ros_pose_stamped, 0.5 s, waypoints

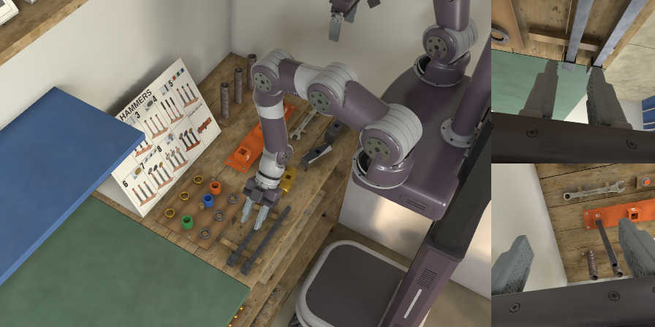R 379 -279 392, 0 0 -100, 0 100 0, 94. L 345 283 97, 1 58 -82, -100 1 -1, 34. Base. Camera -85 1026 1452, 32 -53 -79, -85 -53 1
right_pose: {position: {x: 0.3787, y: -0.2794, z: 0.3923}, orientation: {x: 0.000, y: -1.000, z: -0.001, w: 0.001}}
right_gripper: {position: 0.0940}
left_pose: {position: {x: 0.3447, y: 0.2825, z: 0.0968}, orientation: {x: -0.672, y: 0.676, z: 0.211, w: 0.216}}
left_gripper: {position: 0.0339}
base: {forward: 0.0000, left: 0.0000, turn_left: 0.000}

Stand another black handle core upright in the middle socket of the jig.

right_pose: {position: {x: 0.3785, y: -0.2798, z: 0.3922}, orientation: {x: 0.000, y: -1.000, z: 0.000, w: 0.001}}
left_pose: {position: {x: 0.3451, y: 0.2791, z: 0.0244}, orientation: {x: -0.671, y: 0.678, z: 0.209, w: 0.217}}
base: {forward: 0.0000, left: -0.0001, turn_left: 0.000}
